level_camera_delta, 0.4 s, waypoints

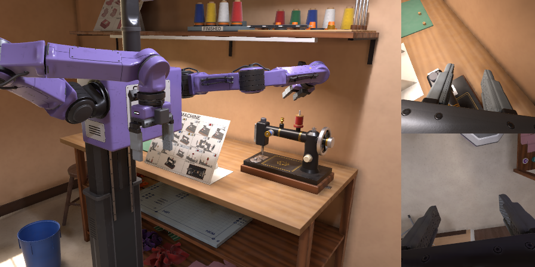R -120 291 814, 0 100 0, 63 0 78, 94. L 413 277 1529, -30 60 74, 95 20 23, 45. Base. Camera 1445, 0 29 96, 100 -1 0

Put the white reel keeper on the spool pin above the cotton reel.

R500500501500500500500 L419531652495454489500 B500500500
